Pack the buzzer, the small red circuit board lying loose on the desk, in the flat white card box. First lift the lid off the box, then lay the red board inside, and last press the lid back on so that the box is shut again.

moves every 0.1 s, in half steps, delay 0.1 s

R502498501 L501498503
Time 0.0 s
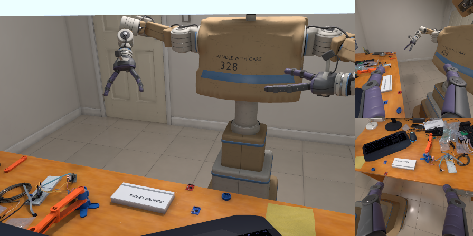C523 R445589539498573432402514517126t500426646i500574647e461539640 L571560461422507562562490578126t500575646i500426647e663557465

R502502501 L501502503
R501514503e505494498 L504516502e489522495
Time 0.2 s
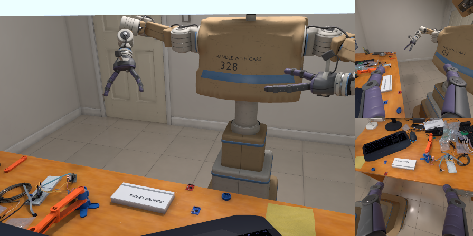C523 R445589539498573432402514517126t500426646i500574647e461539640 L571560461422507562562490578126t500575646i500426647e663557465

R501530503e510498498 L504532502e483546494
R502544501e508510497 L502546501e483558494
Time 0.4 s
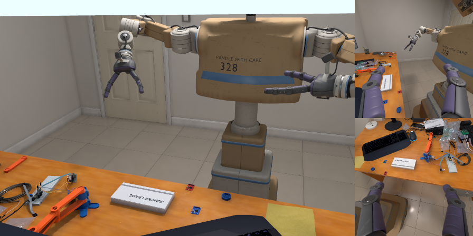C523 R445591539498573432402514517126t500426646i500574647e461539640 L571563461422507562562490578126t500575646i500426647e662559465

R502552501e504520495 L501552503e485556495
R501546503e504522495 L501546503e488550497
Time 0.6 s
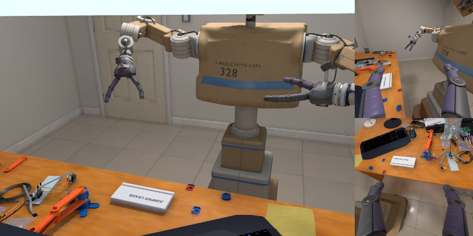C523 R445597538498573432402514517126t500426646i500574647e462540640 L571569461422507562562490578126t500575646i500426647e661565465

R503542503e504524495 L501540503e489548495
R504540502e503528495 L503540503e489550495
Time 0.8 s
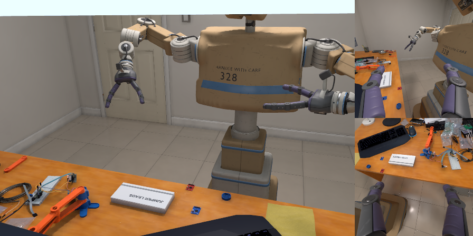C523 R445602539498573432402514517126t500426646i500574647e463542639 L571574461422507562562490578126t500575646i500426647e660571464

R504538502e503528495 L503540503e491550496
R501536503e504524495 L501538503e489548495
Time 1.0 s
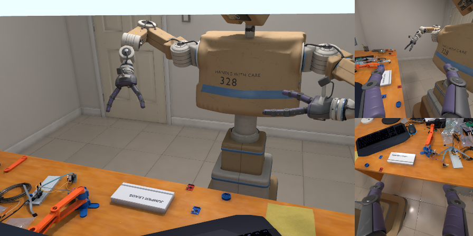C523 R445607539498573432402514517126t500426646i500574647e464545639 L571579461422507562562490578126t500575646i500426647e659577464

R502530501e506522496 L501530503e487546494
R502518501e506516496 L503516503e487538494
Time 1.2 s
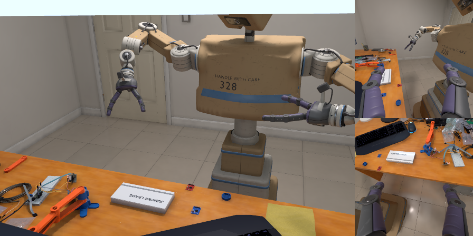C523 R445611539498573432402514517126t500426646i500574647e465548639 L571583461422507562562490578126t500575646i500426647e658582463

Re503504497
hold
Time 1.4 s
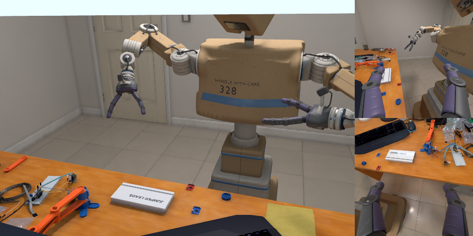C523 R445612539498573432403514517126t500426646i500574647e466550638 L571584461422507562562490578126t500575646i500426647e657587463

hold
L501500503
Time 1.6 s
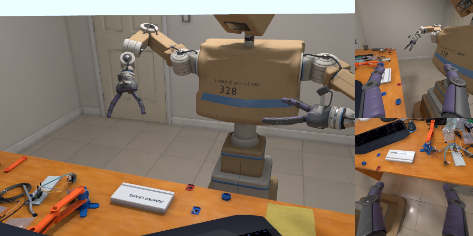C523 R445612539498573432402514517126t500426646i500574647e466549638 L571584461422507562562490578126t500575646i500426647e656587463

hold
hold
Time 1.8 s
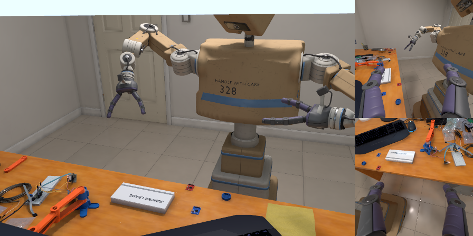C523 R445612539498573432402514517126t500426646i500574647e466549638 L571584461422507562562490578126t500575646i500426647e656587463

Le516488503
Le531480505
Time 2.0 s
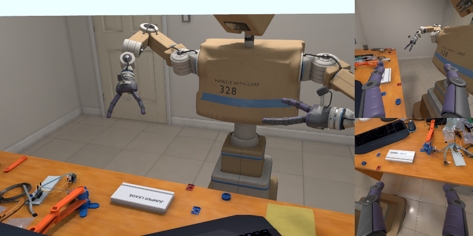C523 R445612539498573432402514517126t500426646i500574647e466549638 L571584461422507562562490578126t500575646i500426647e656587463

Le532478506
Le528482506
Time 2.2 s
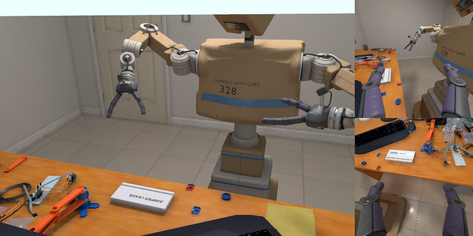C523 R445612539498573432402514517126t500426646i500574647e466549638 L571584461422507563562490578126t500575646i500426647e660585463

R500498500499502497500t500505500i500494500 L498502504500498500500t500495500i500506500e523488506
R497506488498506486500t500512500i500488500 L480514510499492497500t500488500i500512500e516512509
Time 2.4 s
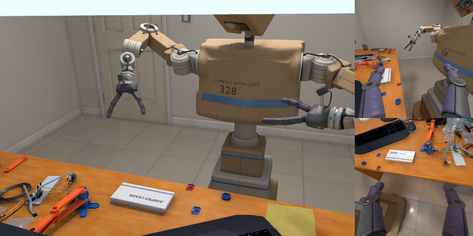C523 R445612539498573432403514517126t500426646i500573647e466549638 L571584461422507563562490578126t500574646i500426647e662583464

R492514474497512472500t500512500i500489500 L459530518498484495500t500488500i500512500
R489518466498516466500t500510499i500490499 L438544524497476492500t500490500i500511500
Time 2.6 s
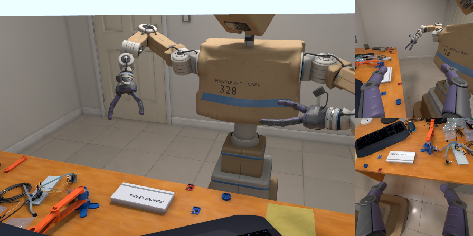C523 R445613537502573431404521520114t500434646i500565647e464550638 L568586463420509560559490580114t500566646i500435647e664583465

R490518465501516465500t500507500i500489500 L427552528497472492500t500493500i500511500
R494520464502516463500t500505500i500489500 L421556532495468491500t500495500i500511500
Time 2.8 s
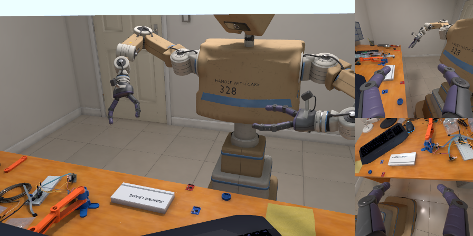C523 R443616533507572431409533525102t500440646i500559647e459552634 L561592465416512553552489585103t500560646i500441647e664589466

R497520463503516466500t500505500i500489500 L421558532495468491500t500495500i500511500
R501520461504514467500t500506500i500496500 L422558530495468491500t500494500i500511500
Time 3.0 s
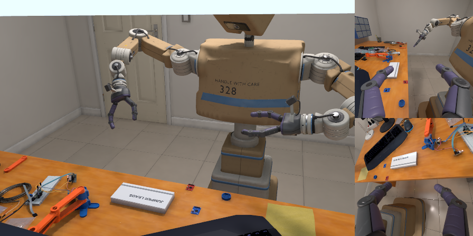C523 R443617530511571431414542530094t500443646i500554647e454554630 L554596467412515546544489589094t500557646i500446647e663595467

R501520459507514466500t500507500i500496500 L424560527495470491500t500493500i500511500
R505520456510514465500t500499500i500496500 L421564528496468489500t500492500i500511500
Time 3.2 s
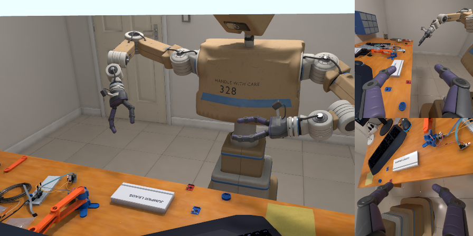C523 R443620524518571432424554536085t500447646i500549647e450556626 L543604471408519533532489594082t500553646i500454647e660600468

R509520456510514465500t500507501i500481499 L421566528496468489500t500492500i500512500e447546509
R511520457511514467500t500503500i500499500 L424564527493468490500t500492500i500512500
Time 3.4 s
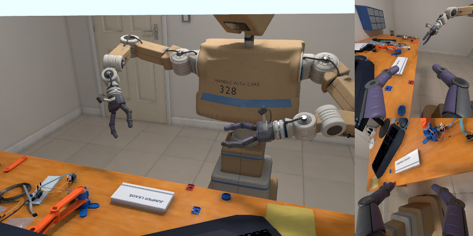C523 R443623520524570433434562542081t500448646i500546647e445559621 L534611473405523523521489597070t500548646i500461647e655605469

R514520456513514466500t500502500i500502500 L425566525493470490500t500492500i500512500
R517520453517514468500t500500499i500509500 L423570524494468489500t500492500i500511500
